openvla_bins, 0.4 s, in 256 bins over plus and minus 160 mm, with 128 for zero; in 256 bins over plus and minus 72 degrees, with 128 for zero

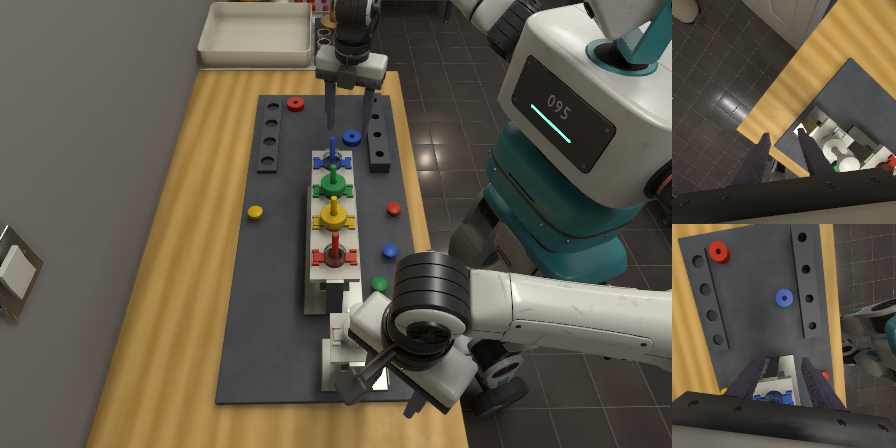R 26 -211 937, -2 61 79, 96 23 -15, 64. L 75 218 568, -2 61 79, -76 -53 39, 50. Base. Camera 777, 2 -61 -79

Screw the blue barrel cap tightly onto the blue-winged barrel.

134 112 183 129 83 69 127 128 128 128 128 128 128 100 128 128 128
